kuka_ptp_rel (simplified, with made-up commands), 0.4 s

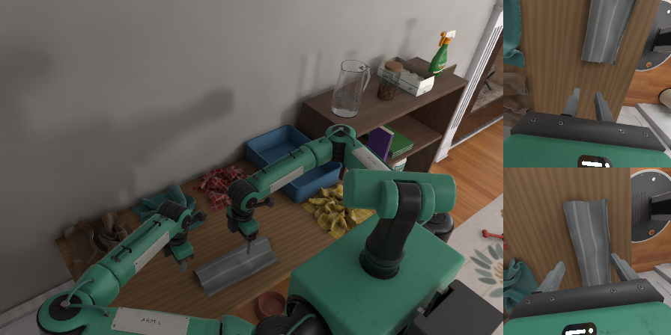R joints 88 19 -96 107 86 -85 2, 491 9 111, 1 0 -100, -100 7 -1, 90. L joints 98 50 -105 116 91 -80 -29, 518 220 131, 0 0 -100, -100 7 0, 30. Torso joints 651. Base. Camera -157 535 1158, 57 -49 -66, -62 -78 4

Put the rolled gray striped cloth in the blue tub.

R: PTP_REL {A1 -0.93, A2 -1.63, A3 -0.48, A4 -1.86, A5 -0.80, A6 0.48, A7 -0.10}
R: GRIP(81.9)
